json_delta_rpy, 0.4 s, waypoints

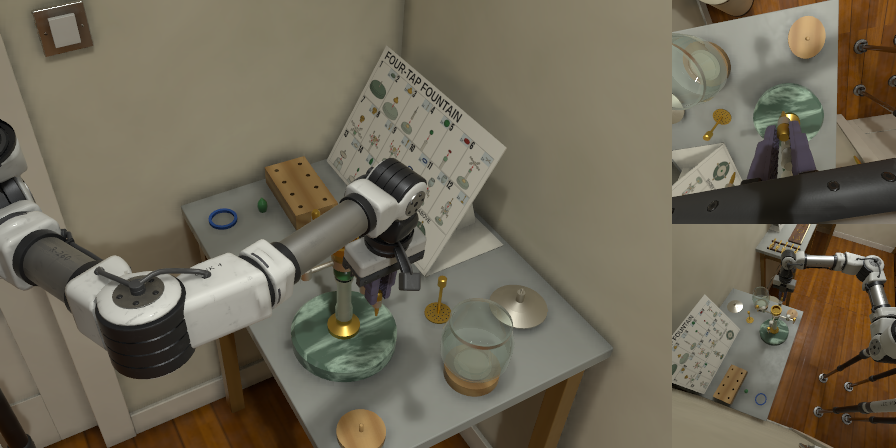R 700 -257 228, 0 12 -99, -100 0 0, 14. Base. Camera 251 -874 1063, 38 63 -67, 85 -52 0

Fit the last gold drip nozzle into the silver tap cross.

{"arm": {"position": {"x": 0.1, "y": 0.0, "z": -0.1}, "grip": 0.23}}
